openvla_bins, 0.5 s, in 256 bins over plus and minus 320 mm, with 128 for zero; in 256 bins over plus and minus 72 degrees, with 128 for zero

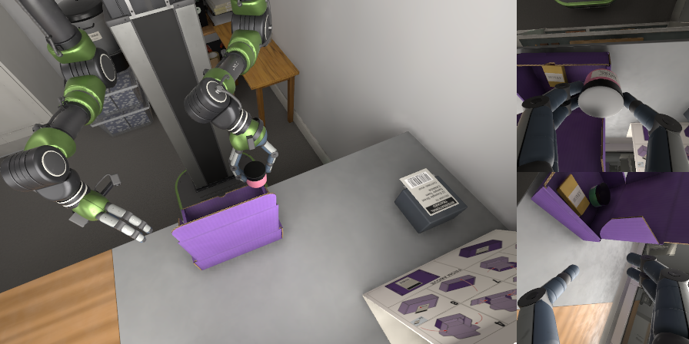R -275 141 619, 75 59 30, 52 -23 -83, 68, tips 0 -43 145, 12 42 147, -12 42 146. L -7 -3 721, 15 74 65, 96 -25 7, 51, tips 0 33 145, 12 -35 147, -12 -35 147. Base. Camera 753, -8 -55 -83

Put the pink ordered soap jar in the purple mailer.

128 128 128 128 128 128 139 128 128 128 128 128 128 128 128 128 121 160 145 128 128 129 72 128 128 128 128 128 128 128 128 128 128 128 128
